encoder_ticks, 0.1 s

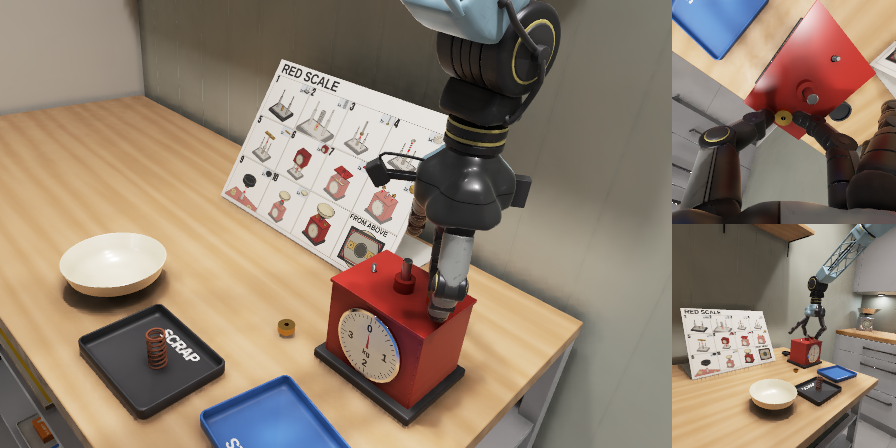R joints 52 42 13 87 -11 53 -48, 603 -515 156, -1 0 -100, 98 21 0, 23, tips 0 -25 176, 30 123 158, 0 21 178, -30 123 158. Torso joints 517. Camera 72 -541 514, 84 25 -49, 34 -94 9
2638,2523,2193,3040,1925,2646,1502,23,0,-25,176,30,123,158,0,21,178,-30,123,158,517

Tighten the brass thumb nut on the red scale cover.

2645,2524,2202,3040,1917,2647,1463,6,0,-20,174,30,121,160,0,11,174,-30,121,160,517
